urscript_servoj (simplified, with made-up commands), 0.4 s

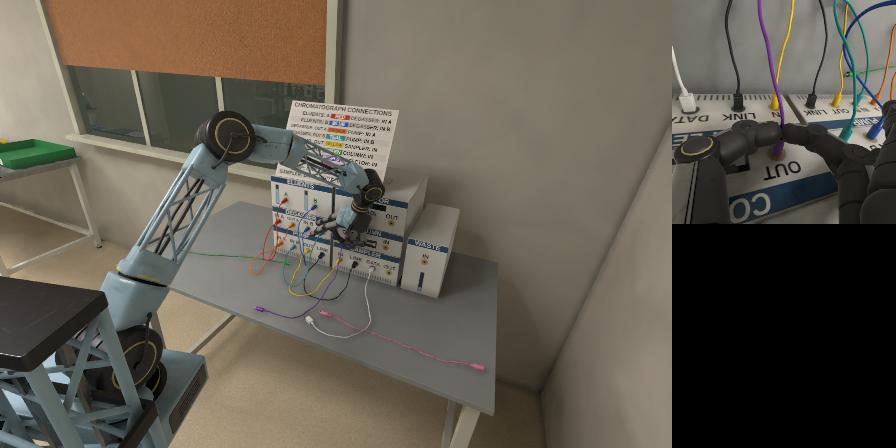R joints 15 41 -34 84 47 70 -144, 730 -369 157, 24 29 -92, 12 94 33, 0, tips 0 -15 158, 30 112 167, 0 7 160, -30 117 164. Torso joints 395. Base. Camera -340 -492 774, 88 13 -45, 16 -99 4
servoj([0.2613, 0.7170, -0.5978, 1.4580, 0.8288, 1.2294, -2.5086])
rq_move(255)
set_thumb([0.000, -0.015, 0.158])
set_index([0.030, 0.112, 0.167])
set_middle([0.000, 0.007, 0.160])
set_ring([-0.030, 0.117, 0.164])
set_torso([0.395])
set_base([0.000, 0.000, 0.0000])

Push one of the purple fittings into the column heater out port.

servoj([0.2659, 0.7327, -0.5912, 1.4259, 0.8313, 1.2376, -2.4991])
set_thumb([0.000, -0.005, 0.153])
set_index([0.030, 0.108, 0.169])
set_middle([0.000, -0.007, 0.152])
set_ring([-0.030, 0.114, 0.166])
set_base([0.000, 0.000, -0.0002])
